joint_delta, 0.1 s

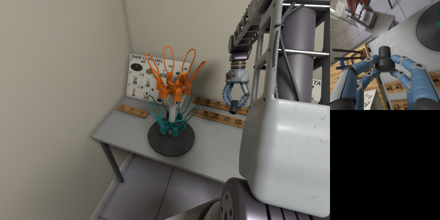R joints 33 46 87 -10 79 -53, 649 -311 229, -52 14 -84, 79 45 -41, 24, tips 19 -19 144, 18 21 145, -18 18 146, -18 -18 145. Torso joints 483. Base. Head -19 44. Camera 252 163 698, 68 -23 -69, -32 -95 0

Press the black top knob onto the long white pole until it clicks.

R465436516474501584485t498535479i501449464m501451463r501549463 B500500500
